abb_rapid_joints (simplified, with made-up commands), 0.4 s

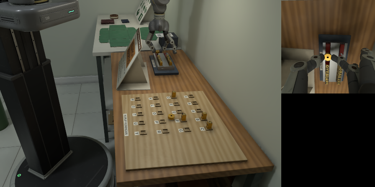R joints -53 61 10 83 -26 42 29, 365 539 902, 0 0 -100, 86 51 0, 19, tips 0 -23 176, 30 108 171, 0 19 178, -30 94 176. Torso joints 935. Base. Camera 842 -622 1372, -38 76 -53, 89 45 0
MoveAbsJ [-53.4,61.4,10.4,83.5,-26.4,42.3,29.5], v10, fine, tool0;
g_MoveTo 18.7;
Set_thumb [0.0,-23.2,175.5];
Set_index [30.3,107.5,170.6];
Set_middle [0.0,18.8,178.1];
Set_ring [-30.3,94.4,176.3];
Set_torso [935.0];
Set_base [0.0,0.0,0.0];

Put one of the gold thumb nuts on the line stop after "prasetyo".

MoveAbsJ [-53.4,62.5,10.3,82.8,-26.3,41.7,29.6], v30, fine, tool0;
g_MoveTo 3.7;
Set_thumb [0.0,-14.2,172.7];
Set_index [30.3,107.0,171.2];
Set_middle [0.0,5.3,173.5];
Set_ring [-30.3,94.0,176.5];
Set_base [0.1,0.0,0.0];
